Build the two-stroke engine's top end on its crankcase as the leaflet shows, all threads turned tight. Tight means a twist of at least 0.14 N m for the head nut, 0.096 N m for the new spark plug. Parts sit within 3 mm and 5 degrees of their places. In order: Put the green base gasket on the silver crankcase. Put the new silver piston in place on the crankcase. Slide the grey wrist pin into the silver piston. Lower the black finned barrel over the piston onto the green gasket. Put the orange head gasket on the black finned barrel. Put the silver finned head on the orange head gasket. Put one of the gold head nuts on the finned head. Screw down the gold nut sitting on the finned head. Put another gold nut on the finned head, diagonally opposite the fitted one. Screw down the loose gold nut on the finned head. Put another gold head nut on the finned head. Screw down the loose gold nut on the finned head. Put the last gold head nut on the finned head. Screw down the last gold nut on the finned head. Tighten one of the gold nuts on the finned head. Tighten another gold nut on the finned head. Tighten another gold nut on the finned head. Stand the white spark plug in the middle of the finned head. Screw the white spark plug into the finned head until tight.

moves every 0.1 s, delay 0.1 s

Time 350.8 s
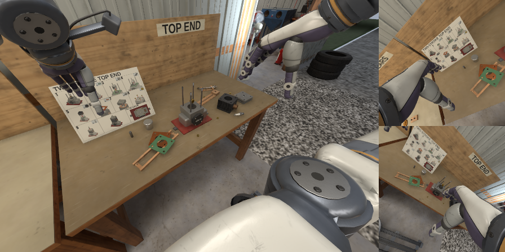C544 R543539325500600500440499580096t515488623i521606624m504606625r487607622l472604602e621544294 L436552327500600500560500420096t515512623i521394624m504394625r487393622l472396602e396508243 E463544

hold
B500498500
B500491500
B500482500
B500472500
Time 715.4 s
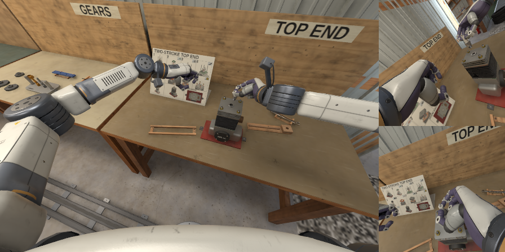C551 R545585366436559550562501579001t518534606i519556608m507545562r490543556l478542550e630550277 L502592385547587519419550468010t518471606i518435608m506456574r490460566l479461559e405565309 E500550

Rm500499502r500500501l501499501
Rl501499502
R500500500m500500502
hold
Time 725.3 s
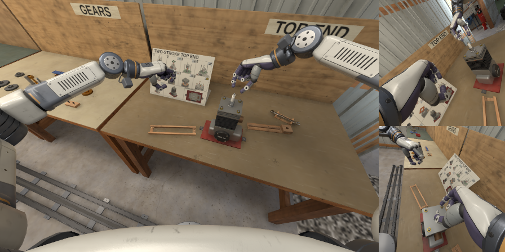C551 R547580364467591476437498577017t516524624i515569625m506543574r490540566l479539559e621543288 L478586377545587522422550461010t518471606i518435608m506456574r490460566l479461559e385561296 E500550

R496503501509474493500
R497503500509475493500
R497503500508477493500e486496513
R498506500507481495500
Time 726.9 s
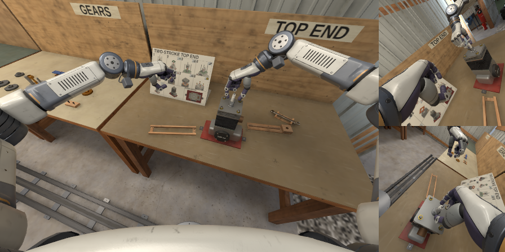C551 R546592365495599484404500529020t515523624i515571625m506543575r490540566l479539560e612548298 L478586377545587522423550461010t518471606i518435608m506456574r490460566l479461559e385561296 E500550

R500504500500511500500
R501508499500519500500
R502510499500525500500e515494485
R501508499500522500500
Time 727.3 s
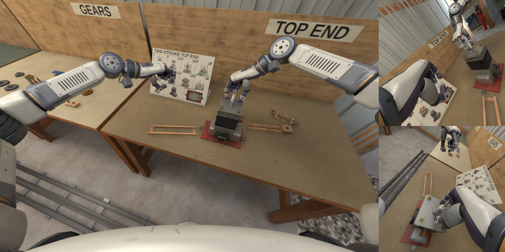C551 R546595365492598484412501547020t515523624i515571625m506543575r490540566l479539560e615548295 L478586377545587522423550461010t518471606i518435608m506456574r490460566l479461559e385561296 E500550

R500505500500516500500t500505500i500495500
R500503500500508500500
Ri500495500
Rt500504500i500495500
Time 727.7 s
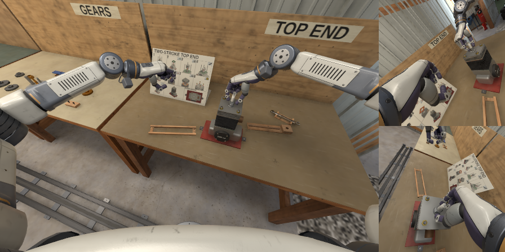C551 R546597365489598486422501563014t515527624i515567625m506543574r490540566l479539560e619546292 L478586377545587522423550461010t518471606i518435608m506456574r490460566l479461559e385561296 E500550

Rt500504500i500495500
R500500500i500495500
Rt500504500i500499500
Rt499499500i500497499
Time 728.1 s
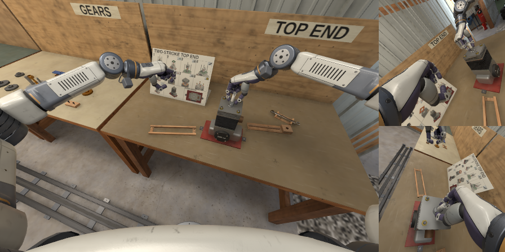C551 R546597365489598486422500563008t516530624i515564626m506543574r490540566l479539560e619546292 L478586377545587522423550461010t518471606i518435608m506456574r490460566l479461559e385561296 E500550

Rt500506498i501491497m500500499r500500499l500500499
Rt501512496i502485495m500500497r500500497l500500498
R500500500500503500500t501517495i503481494l501500497
R501500500500515500500i503482494m500500497r500500497e505490493
R502500499500528500500m500500497r500500497l501501497
R502500498501536500500m500500497
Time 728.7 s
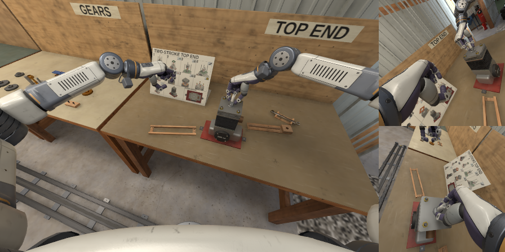C551 R546597365487598488436501577006t515531624i515561625m506544571r490540562l479539556e620543289 L478586377545587522423550461010t518471606i518435608m506456574r490460566l479461559e385561296 E500550

R501501498500538500500i503484494m500500497r500500497l500500498e503478491
R501501498500538500500m500500497r500501497l500500498
R501501498500538500500e493480502
R501500499500541500500t503516495i502483494m500500497r500501497l500501498
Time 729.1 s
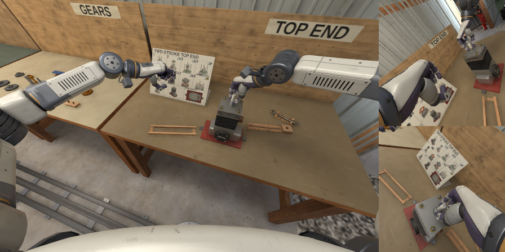C551 R547597365483599497484500599006t514532624i516562625m506544567r490541559l479540553e620535287 L478586377545587522423550461010t518471606i518435608m506456574r490460566l479461559e385561296 E500550

R500500499500544500500
R500501499500548500500m500500497r500501498l500501498e476489522
R500501499500553500500
R499500500500556500500e458489533
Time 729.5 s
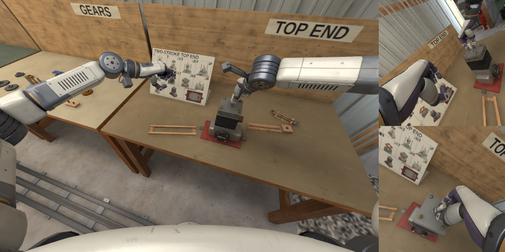C551 R547597365484598507540500592006t516531624i516561625m507544564r490541557l478541551e615531293 L478586377545587522423550461010t518471606i518435608m506456574r490460566l479461559e385561296 E500550

R499500500500557500500m500501499r500502499l500501500
R499500500500557500500e450498532
R499500500499557500500i502485495
R499500501499546499500t502509498i501493498r500499500
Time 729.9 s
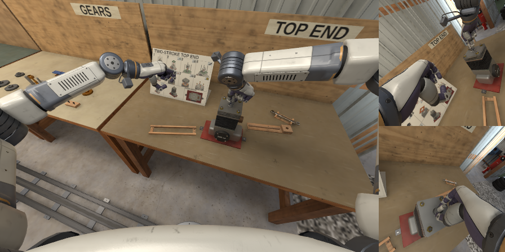C551 R547597364495598517596500527007t514530624i516560625m507545563r490543556l478542551e593529308 L478586377545587522423550461010t518471606i518435608m506456574r490460566l479461559e385561296 E500550

R500500501499524499500t501500500i500501500m500499500l500499500
R501501501500508500500t501498500i500502500
Rt501496500i500504500
Rt502493500i500508500m500500502r500499502l501500501
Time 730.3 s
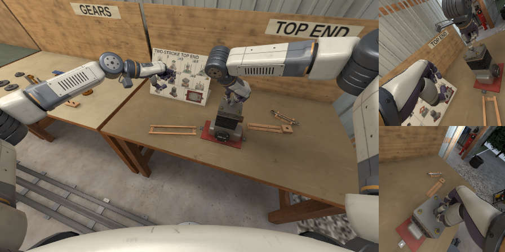C551 R547597364500598518600499505011t513527624i516562625m507544563r490542556l478541551e588531311 L478586377545587522423550461010t518471606i518435608m506456574r490460566l479461559e385561296 E500550

Rt502494500m500500504r500499504l501498503
Rt501496500m500500506l501499505
R499500500t501500500m500500506r500499506l500499503
R500499500500488501500t500501500i500501500m500500506e508494495
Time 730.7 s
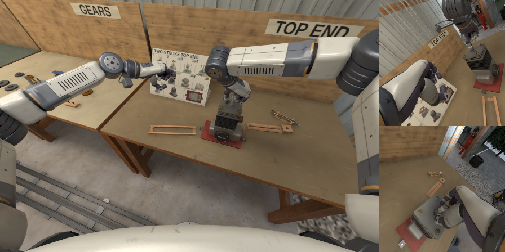C551 R547597364499598518600500505020t515521624i515570625m507544568r490541560l478540555e588531310 L478586377545587522423550461010t518471606i518435608m506456574r490460566l479461559e385561296 E500550

R501500500500467501500m500500505r500499504l500500503
R503500500500450500500m500500502
R503500500500444500500m500500502r500500502e546498471
R502500501500444500500l501500502
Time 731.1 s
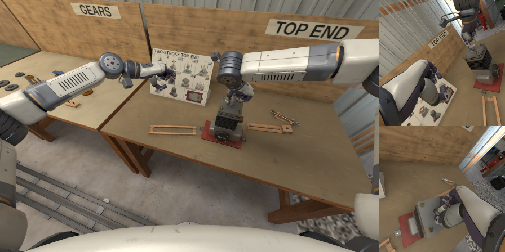C551 R547597365490599514580500560020t515522624i515571625m507543573r490540565l478540558e601529303 L478586377545587522423550461010t518471606i518435608m506456574r490460566l479461559e385561296 E500550

R501500502500444500500e544507467
R500500502500446500500
R500499502500450501500e531510473
R500500501500454501500e520504480
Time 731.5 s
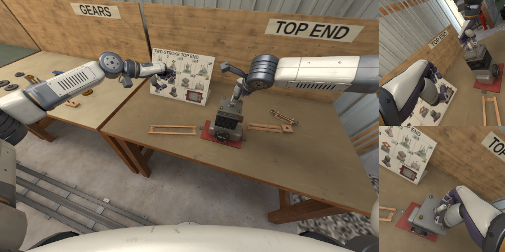C551 R546597365484599502516501599020t515522624i515571625m507543574r490540566l479539559e616532291 L478586377545587522423550461010t518471606i518435608m506456574r490460566l479461559e385561296 E500550

R501500502500458501500
R500499503500462501500
R500499503501464501500
R499500502501463501500e503523503
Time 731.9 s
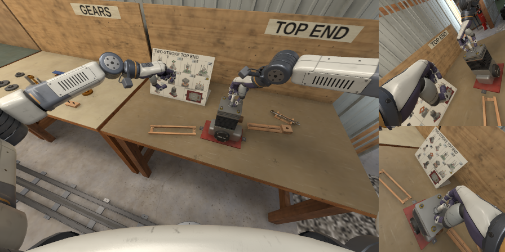C551 R546597365484599494468501595020t515522624i515571625m507543574r490540566l479539559e620534287 L478586377545587522423550461010t518471606i518435608m506456574r490460566l479461559e385561296 E500550

R499500502500462501500e500533508
R499500501500462500500e495540513
R499500501500457500500
R499501500500450500500
